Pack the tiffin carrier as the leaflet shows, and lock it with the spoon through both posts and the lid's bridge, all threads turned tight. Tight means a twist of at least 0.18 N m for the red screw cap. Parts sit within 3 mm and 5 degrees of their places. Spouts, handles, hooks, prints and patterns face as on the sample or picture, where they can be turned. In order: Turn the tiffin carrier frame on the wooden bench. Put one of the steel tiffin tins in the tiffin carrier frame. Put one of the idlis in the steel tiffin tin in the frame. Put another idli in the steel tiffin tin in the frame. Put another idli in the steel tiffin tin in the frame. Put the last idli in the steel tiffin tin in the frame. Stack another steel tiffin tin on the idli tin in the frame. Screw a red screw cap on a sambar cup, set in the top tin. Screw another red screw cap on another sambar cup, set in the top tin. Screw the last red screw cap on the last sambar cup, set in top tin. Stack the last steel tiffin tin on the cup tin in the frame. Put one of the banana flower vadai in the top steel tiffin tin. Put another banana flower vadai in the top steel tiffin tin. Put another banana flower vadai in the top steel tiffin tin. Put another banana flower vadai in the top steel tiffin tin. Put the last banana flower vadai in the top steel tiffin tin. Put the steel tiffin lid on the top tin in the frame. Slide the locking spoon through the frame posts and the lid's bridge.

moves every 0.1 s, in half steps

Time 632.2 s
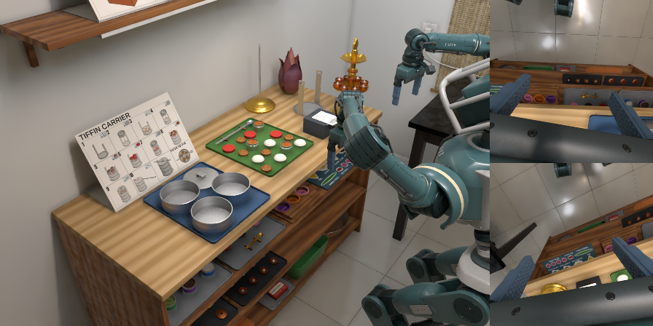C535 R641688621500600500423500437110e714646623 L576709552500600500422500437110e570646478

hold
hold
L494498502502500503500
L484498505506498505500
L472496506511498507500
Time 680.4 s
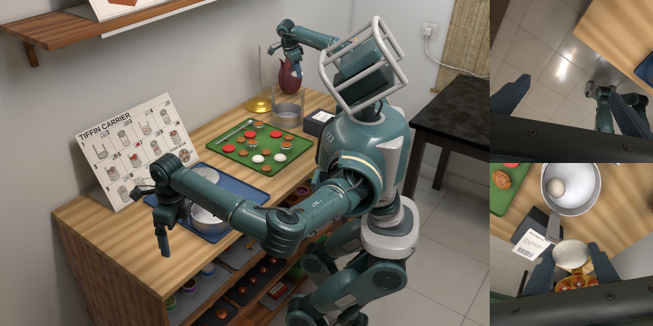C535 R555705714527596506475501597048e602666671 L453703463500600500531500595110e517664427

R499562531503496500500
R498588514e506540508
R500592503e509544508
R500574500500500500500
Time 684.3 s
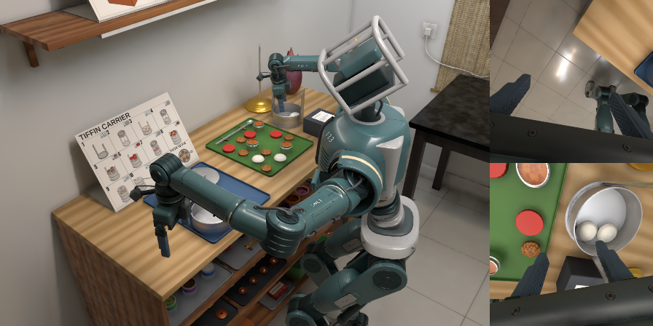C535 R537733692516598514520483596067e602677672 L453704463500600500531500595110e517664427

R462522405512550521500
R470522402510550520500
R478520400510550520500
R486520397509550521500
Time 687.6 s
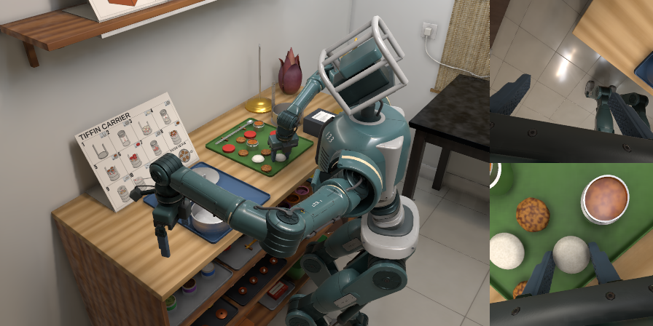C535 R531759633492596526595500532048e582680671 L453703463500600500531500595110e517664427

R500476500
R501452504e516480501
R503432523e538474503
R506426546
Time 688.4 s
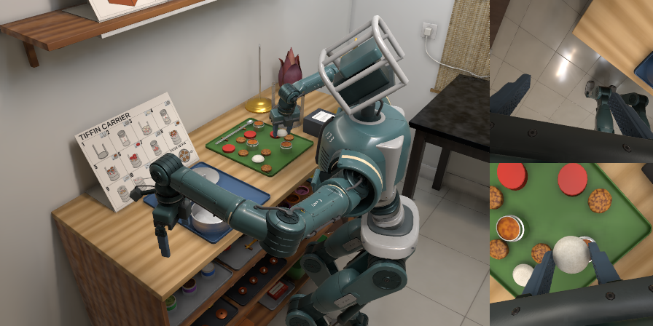C535 R533740653492596526595500531048e604679672 L453703463500600500531500595110e517664427

R513478609
R515480607500500500500
R513480609
R513478609
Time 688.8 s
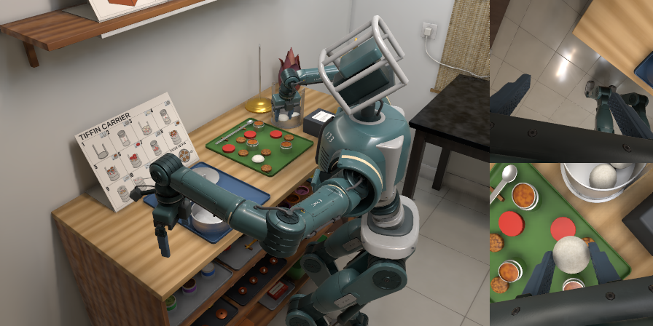C535 R536736677492596525595500531048e615683671 L453703463500600500531500595110e517664427

R514478606
R512478607
R512480604
R514480606503502500500
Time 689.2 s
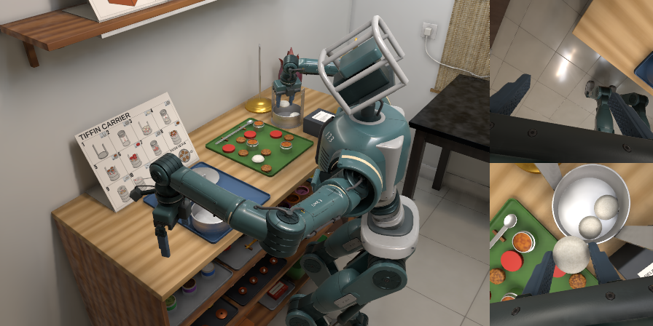C535 R539731700492596525595500531048e616683670 L453703463500600500531500595110e517664427

R512480607
R510480601
R510484581
R507488558
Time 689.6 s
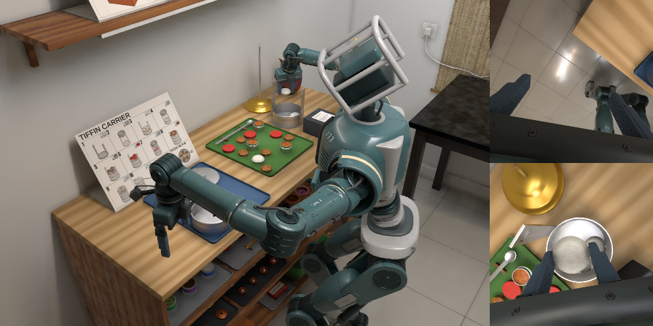C535 R542728721492596526595500530048e612681671 L453703463500600500531500595110e517664427

R502492532
hold
hold
hold
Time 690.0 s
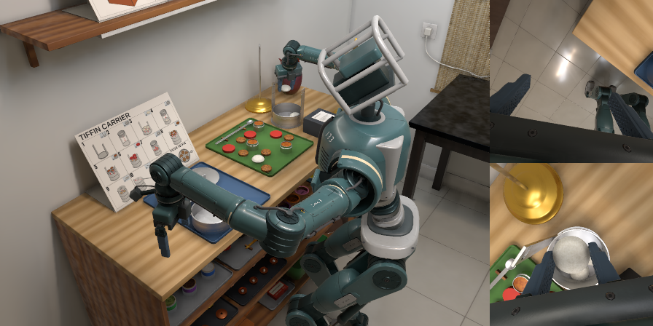C535 R542726725492596526595499530048e610681672 L453704463500600500531500595110e517664427

R500522500
R500544500
R500564500
R500574500
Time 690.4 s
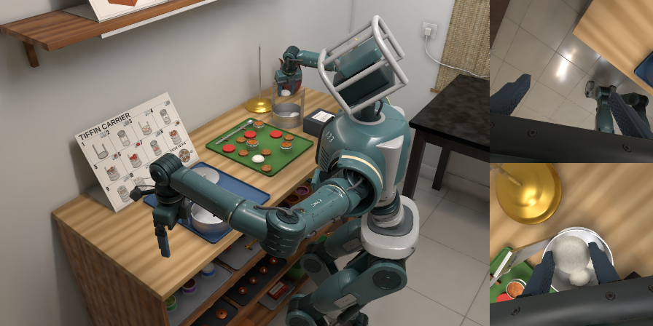C535 R542735725493596527595499530048e611682672 L453703463500600500531500595110e517664427

R502580499
R502578499
R500564500
R500552500
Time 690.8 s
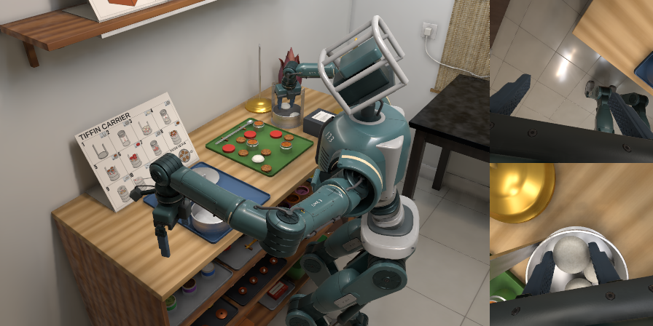C535 R543749725493596527595499530048e610683672 L453703463500600500531500595110e517664427

R499536498
R499526498
R500518500
R500516500500500500507
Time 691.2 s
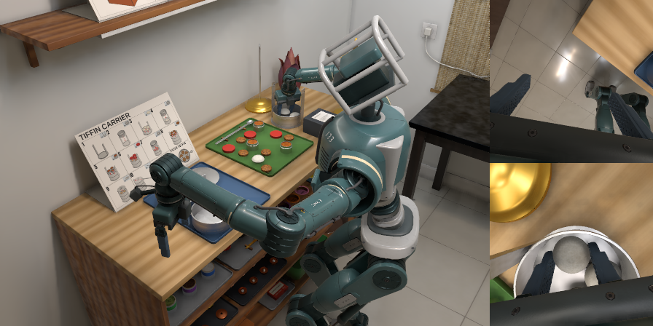C535 R543757724492596527595499530048e608684672 L453703463500600500531500595110e517664427

hold
hold
hold
hold
hold
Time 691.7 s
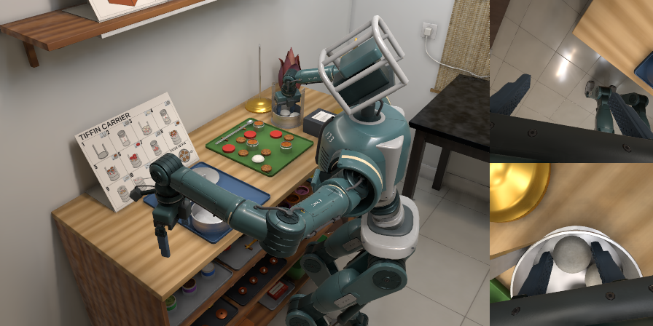C535 R543758724492596527595499530055e608684672 L453703463500600500531500595110e517664427

R500480500
R499454498
R493430485496504501500
R486418465494508502500
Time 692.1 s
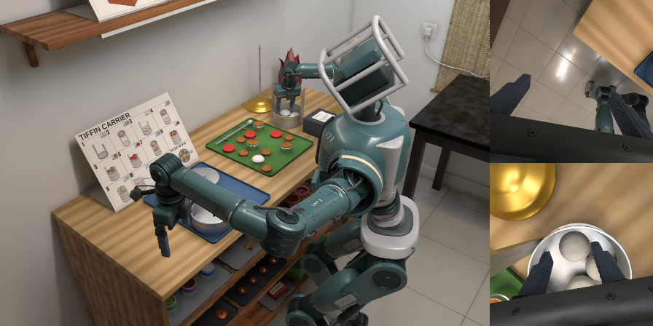C535 R542747722492597525596500528055e610683672 L453703463500600500531500595110e517664427

R478428439490512503500
R470448419485516504512
R466470407482520503500
R464486401481522505500
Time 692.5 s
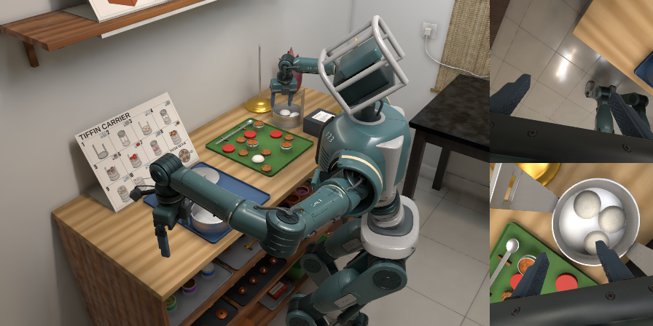C535 R535737705492598516599506515067e611682672 L453704463500600500531500595110e517664427

R462500398481522505500
R462506398481522505500
R462510398481522502500e477490503 Le500500500
R462512398481522502500e472490504
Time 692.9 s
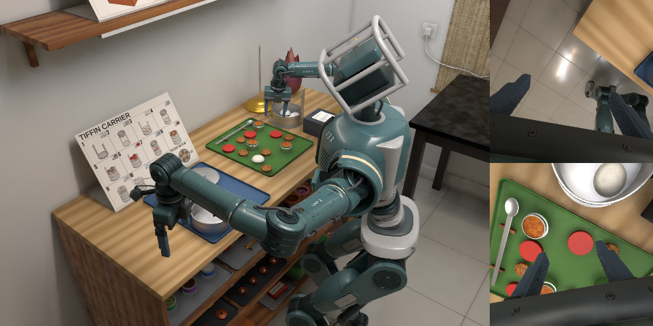C535 R527738683491600504600509498067e607681672 L453703463500600500531500595110e517664427

R463512400481522502500e468490502
R466514400480520500500
R463512400480520500500
R462512398480522500500
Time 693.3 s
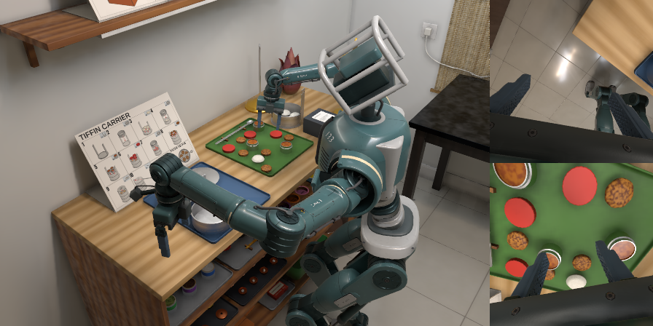C535 R520741664491599493598508483067e600680673 L453703463500600500531500595110e517664427

R463510400482522499500
R464512399482522499500
R464512401482522499500
R465510409480520498500e451496495
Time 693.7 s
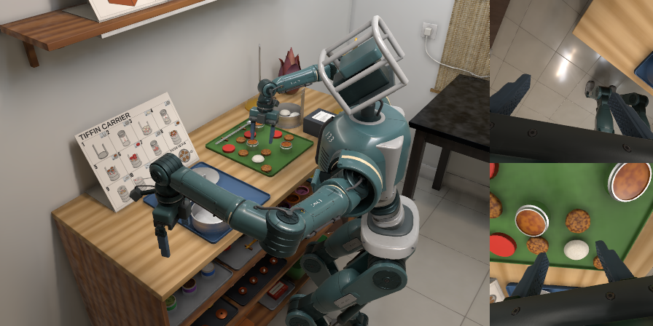C535 R511744640489598481593503464067e589680672 L453703463500600500531500595110e517664427

R474508427485514497500e454492493
R482506451492510499500
R490502475494506499500
R497498492
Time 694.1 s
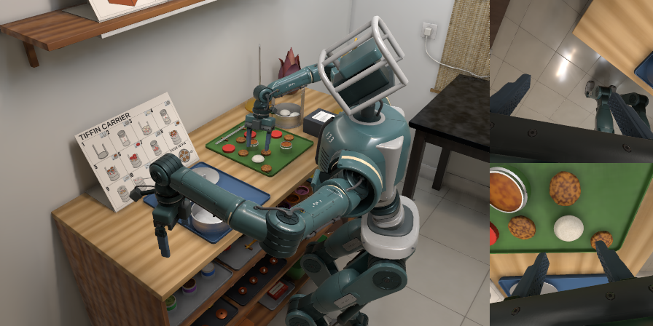C535 R508745631489596475591499458067e582679671 L453703463500600500531500595110e517665427

R500500500
hold
R500504500
R501518502
R501536502
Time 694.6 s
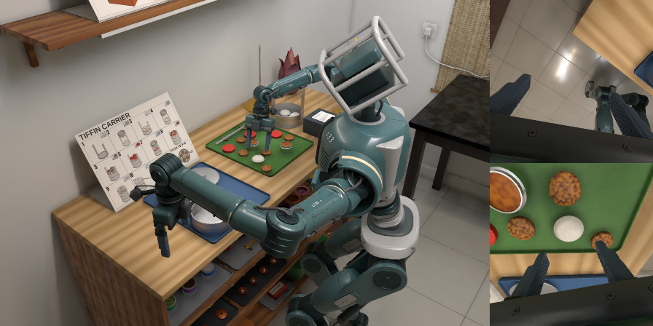C535 R508746631489596475591499458067e582679671 L453703463500600500531500595110e517665427

R498550501
R498552501
R500542500
R500528500
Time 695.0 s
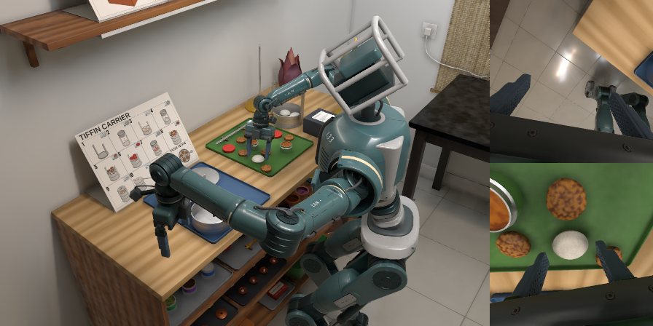C535 R508756631489596475591499458067e581682671 L453703463500600500531500595110e517665427

R500520500
R500516500
R500508500
hold
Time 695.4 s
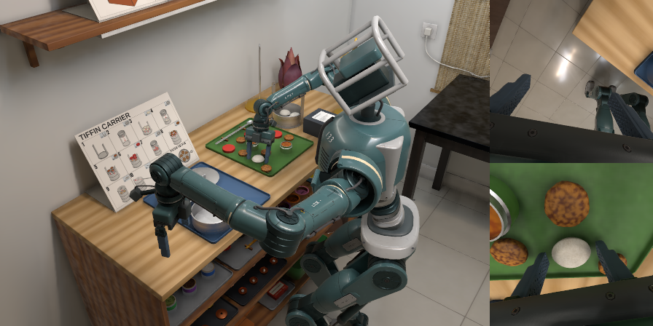C535 R508759631489596475591499458067e580684671 L453703463500600500531500595110e517665427

hold
R500500500500500500479
hold
hold
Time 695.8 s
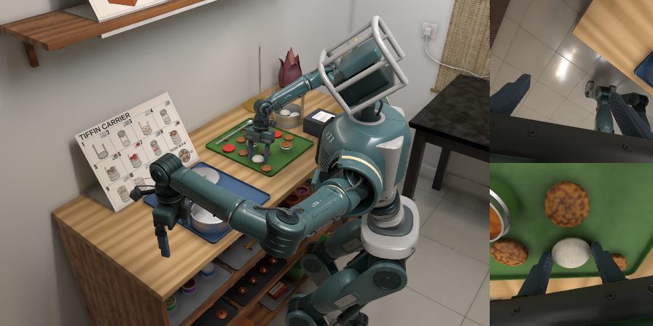C535 R508759631489596475591500458051e580684671 L453703463500600500531500595110e517665427

hold
hold
hold
R502490503
R503468510500504500500
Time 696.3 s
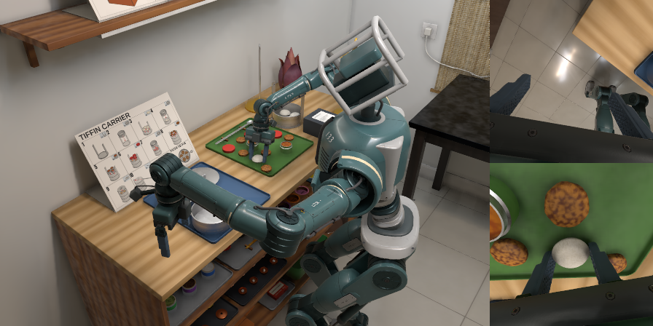C535 R508759631489596475591499458048e580683671 L453704463500600500531500595110e517665427

R510450533500510500500
R519444561502518499500
R528448585503526498500
R531454595502530499500
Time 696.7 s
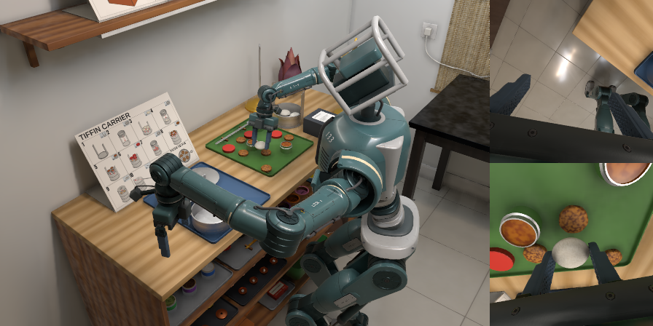C535 R512748643487597478585499447048e590681673 L453703463500600500531500595110e517665427

R533460601502530499500
R533468601502530499500
R533470601502532499500
R534470603502532499500
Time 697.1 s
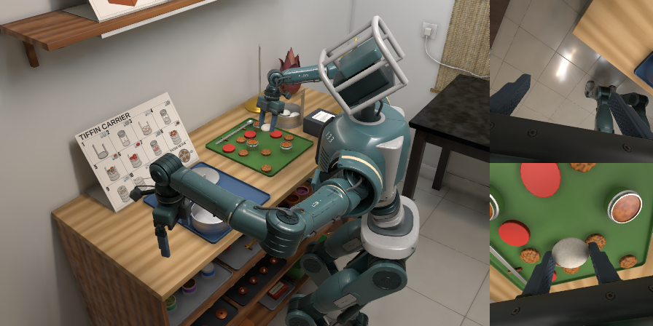C535 R518741661483597481573499431048e603681673 L453704463500600500531500595110e517665427

R532470604502532499500
R532472604500532500500
R532472604501532502500
R534472603501532502500
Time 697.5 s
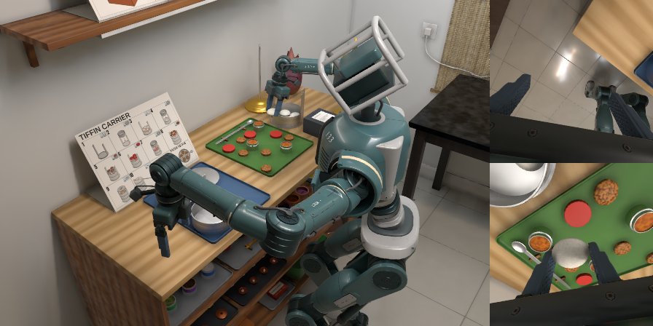C535 R526734687478597487551500414048e609682672 L453703463500600500531500595110e517665427

R533472601501530502500
R533472601500530503500
R529476586498526501500e492492499
R519482564500520500500e490490500
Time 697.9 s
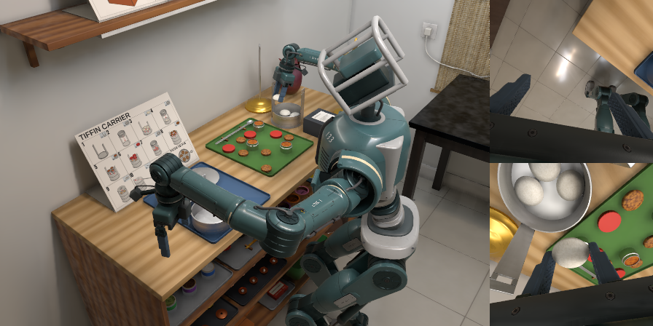C535 R532729705475596491534500406048e609681672 L453703463500600500531500595110e517664427

R511488540501512502500e492492499
hold
R501498504500502500500
hold
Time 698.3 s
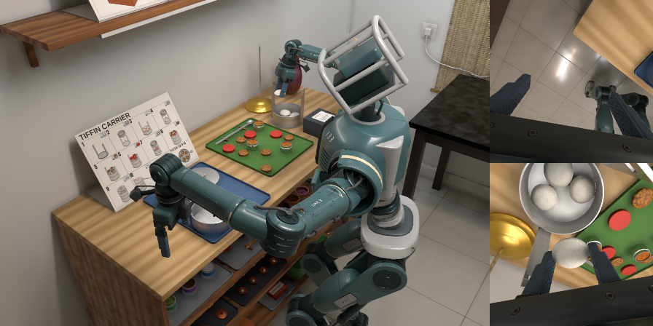C535 R534727713474596492526500404048e608680672 L453704463500600500531500595110e517664427

hold
R499522498
R499544498
R500562500
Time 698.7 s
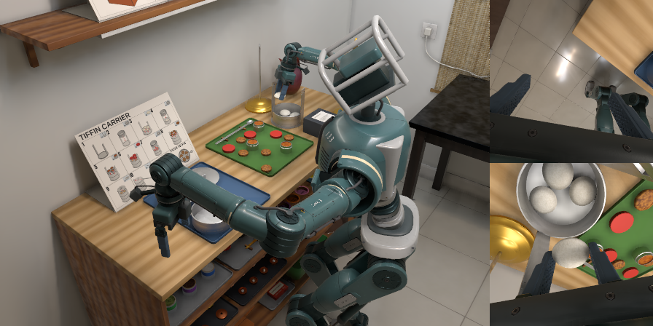C535 R534730712474596492526500404048e609681672 L453704463500600500531500595110e517664427

R500572500
R503580500
R500578500
R500568500
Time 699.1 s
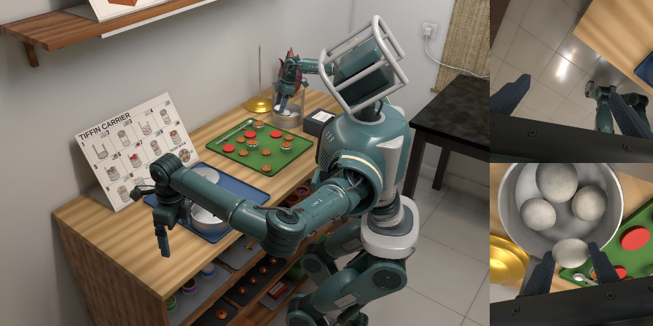C535 R535747713474596492526500404048e608683672 L453703463500600500531500595110e517664427

R500550500
R500534500
R500524500
R500520500
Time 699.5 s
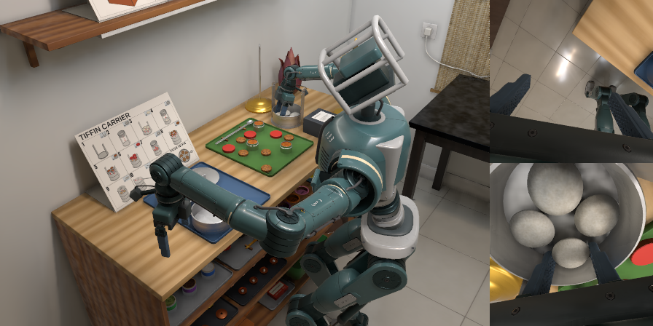C535 R535756713474596493526500404048e606684672 L453703463500600500531500595110e517664427

R500516500500500500507
R500510500
hold
hold
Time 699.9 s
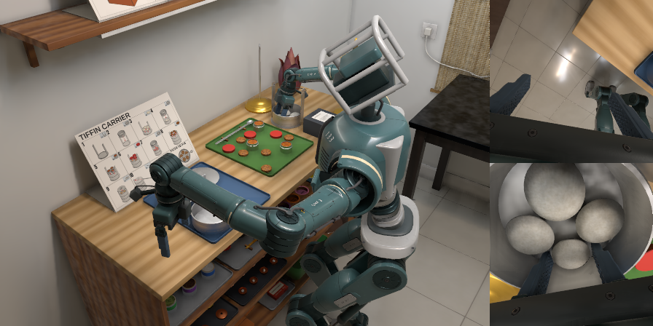C535 R535758713474596493526500404055e606685672 L453703463500600500531500595110e517664427

hold
hold
R500476500
R500450500
R500420500
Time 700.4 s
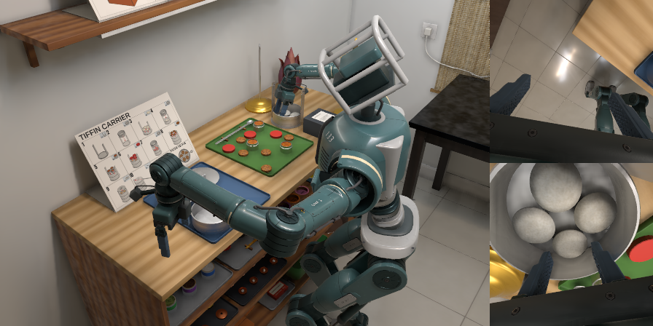C535 R535751713474596493526500404055e607684672 L453703463500600500531500595110e517664427

R499404498
R498400494502498499500
R495410484503494500500
R483436455506482498500
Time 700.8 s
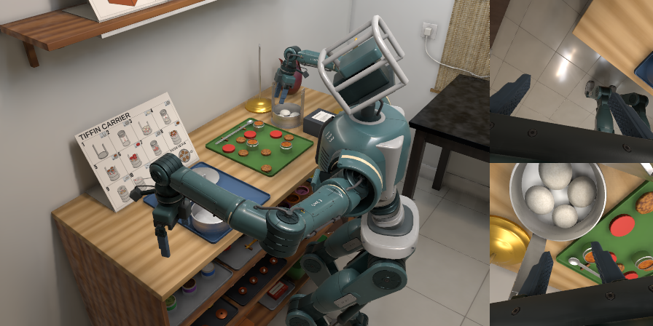C535 R533731710474596493530501404055e610682672 L453703463500600500531500595110e517664427

R471464426509468498500
R465488409510460497500
R464502401510458497467
R463510400510458497500
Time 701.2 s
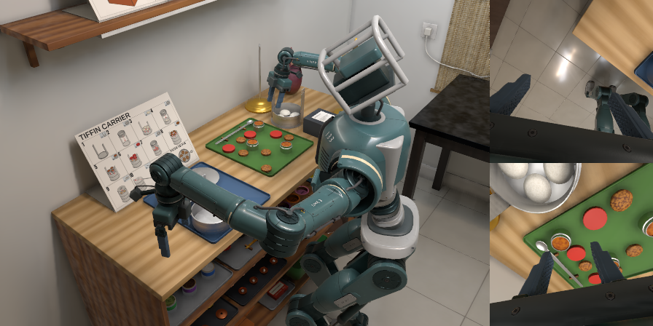C535 R526729690478597494556508417049e610681672 L453703463500600500531500595110e517664427

R460510397510458500500e481490502 Le500502500
R460510399509458498500
R460508399510456497500
R463510400509456495500
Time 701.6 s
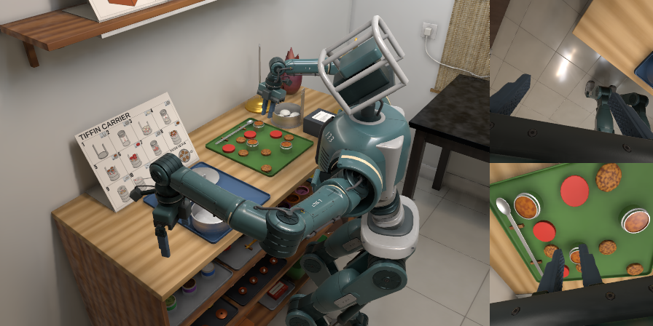C535 R518731668482598495579512440022e604679673 L453704463500600500531500595110e516665427

R463508400508458497500
R463508400509458498500e442486500
R463510400509458498500e436480496
R463510400506456498500
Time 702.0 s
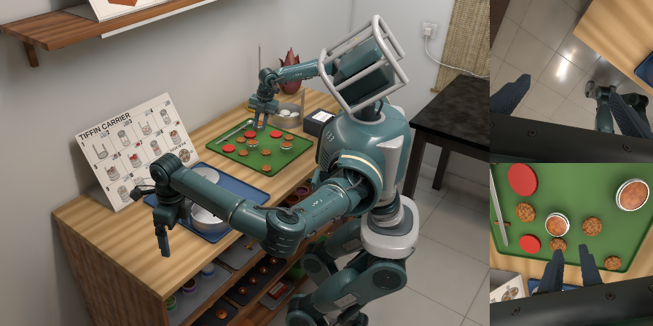C535 R510733647485599497594513469022e591676672 L453704463500600500531500595110e516664427

R461508401505456496500
R463508400506458495500
R463508400508458497500
R462508398506456498500e407488465
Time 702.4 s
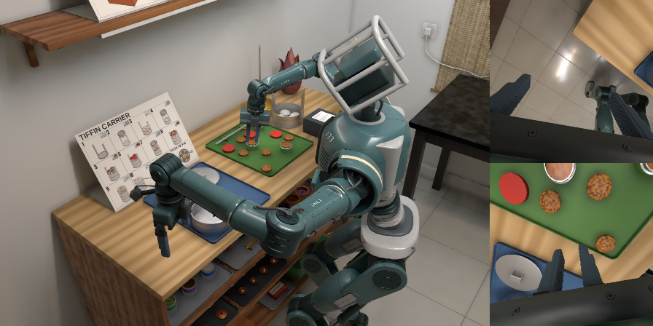C535 R502734628489599497599511497022e572674668 L453703463500600500531500595110e516664427

R461508401505458496500e411486460
R463510400505458496500e409490451
R461510401505456496500e412496445
R462508398505456496500e414498438
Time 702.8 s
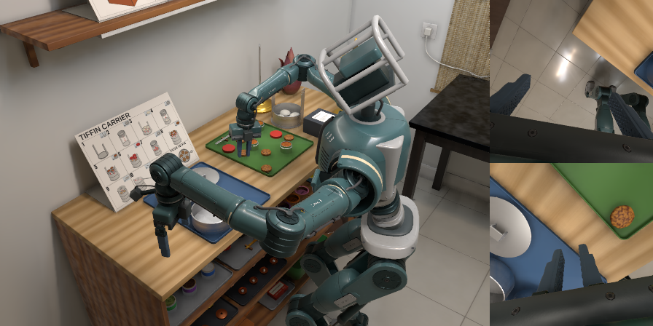C535 R494736607492600499595508529022e553671658 L453703463500600500531500595110e516664427

R463508400503458498500e420502433
R463508400503458498500e425502426
R461508401503456498500
R461508401502456496500
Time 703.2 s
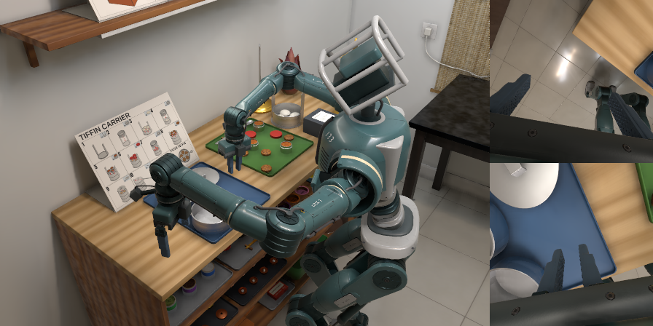C535 R485738582496600500579503562022e536672641 L453704463500600500531500595110e516665427

R462508403502458496500
R464508404502458496500
R466506407502460496500
R474506427500470497500
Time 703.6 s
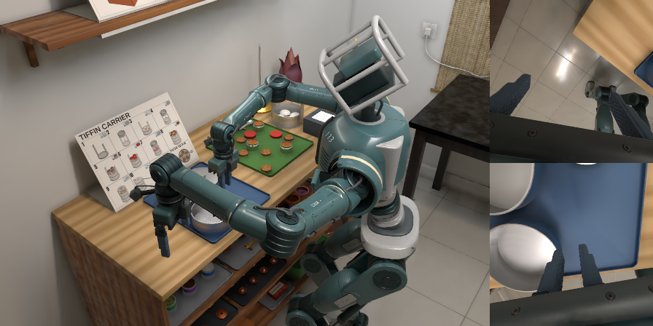C535 R477740562500600501557499582022e525675622 L453704463500600500531500595110e516665427

R482504451500480500500
R490502477500488500500
hold
hold
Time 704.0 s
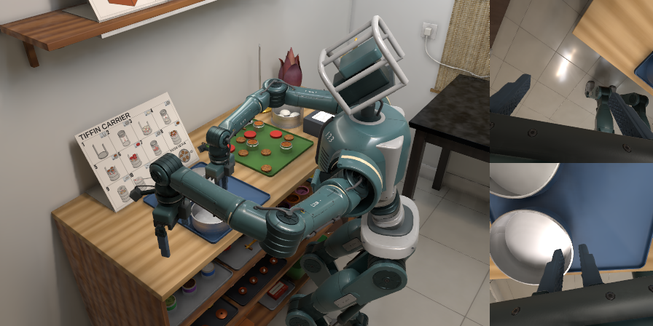C535 R475740558500600501551499586022e523676615 L453703463500600500531500595110e516665427

hold
hold
R500518500
R502534499
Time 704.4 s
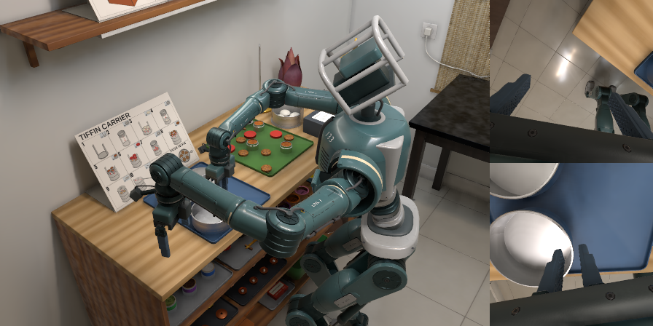C535 R475741558500600501551499586022e523677615 L453703463500600500531500595110e516665427

R502548499
R499546498
R500538500
R500526500
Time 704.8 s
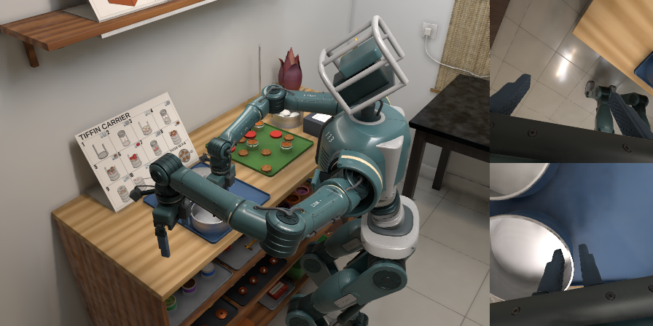C535 R476751558500600501551499586022e522682614 L453704463500600500531500595110e516665427

R500518500
R500514500
R500508500
hold
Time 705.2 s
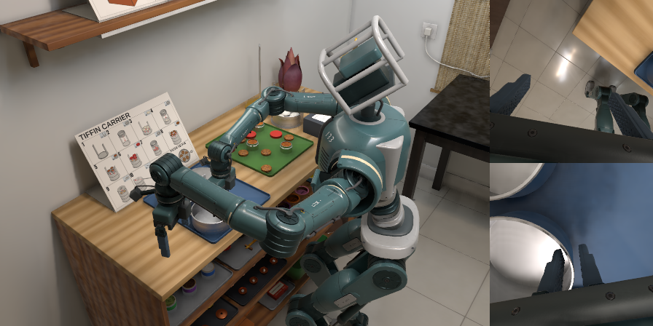C535 R476754558500600501551499586022e522683614 L453703463500600500531500595110e516665427

hold
R500500500500500500478
hold
hold
hold
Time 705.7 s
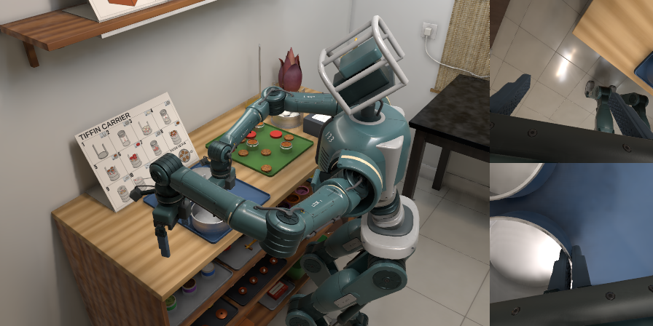C535 R476754558500600501551499586004e522683614 L453703463500600500531500595110e516665427

hold
hold
R500488500
R500466500
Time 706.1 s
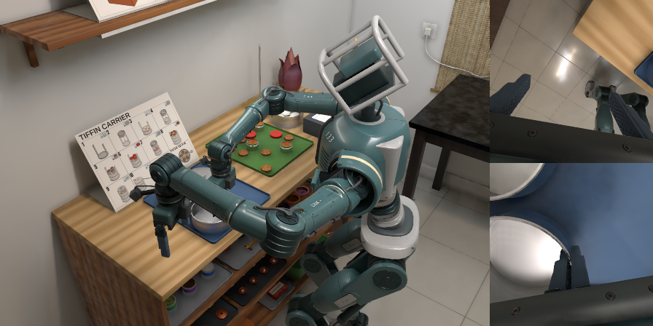C535 R476752558500600501551499586003e522683614 L453704463500600500531500595110e516665427

R503438508
R510416523
R519410544
R527420560
